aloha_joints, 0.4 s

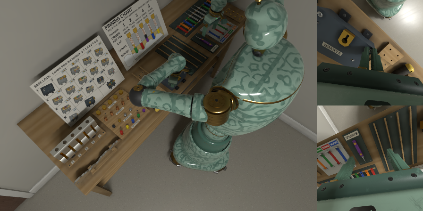R joints 119 69 -118 126 -116 97 -144, 370 -306 1048, 0 0 -100, 17 99 0, 83. L joints 81 26 -100 116 100 -97 149, 345 65 917, 0 0 -100, -43 90 0, 7. Torso joints 378. Base. Camera 28 653 1950, 25 -37 -89, -78 -63 4
[1.407, 0.447, -1.753, 2.032, 1.751, -1.697, 2.595, 0.06, 2.074, 1.196, -2.052, 2.205, -2.022, 1.692, -2.515, 0.75, 0.378, 0.000, 0.000, 0.000]

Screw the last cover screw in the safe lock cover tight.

[1.355, 0.451, -1.697, 2.033, 1.759, -1.769, 1.703, 0.00, 2.076, 1.197, -2.052, 2.206, -2.022, 1.694, -2.515, 0.75, 0.377, 0.000, 0.000, 0.000]
